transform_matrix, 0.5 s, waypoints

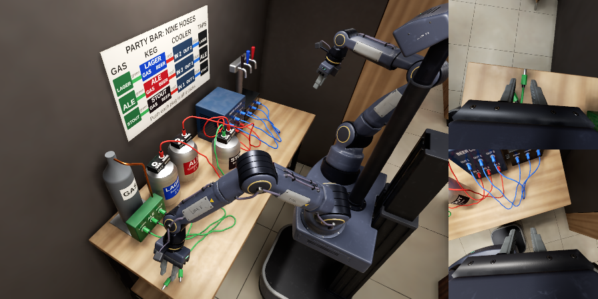R 276 -331 1163, 25 -5 -97, -21 -98 0, 31. L 451 584 837, -2 41 -91, 100 4 0, 31. Base. Camera 106 814 1759, 36 -64 -68, -86 -50 1
right matrix: 0.946 -0.206 0.249 0.276 -0.199 -0.979 -0.054 -0.331 0.255 0.002 -0.967 1.163; gripper: 0.031
left matrix: -0.035 0.999 -0.018 0.451 0.909 0.039 0.415 0.584 0.415 -0.002 -0.910 0.837; gripper: 0.031
base: 0.000 0.000 0.000

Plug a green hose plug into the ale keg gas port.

right matrix: 0.946 -0.206 0.249 0.276 -0.199 -0.979 -0.054 -0.332 0.255 0.001 -0.967 1.163
left matrix: -0.041 0.999 -0.019 0.455 0.904 0.045 0.425 0.587 0.426 0.000 -0.905 0.798
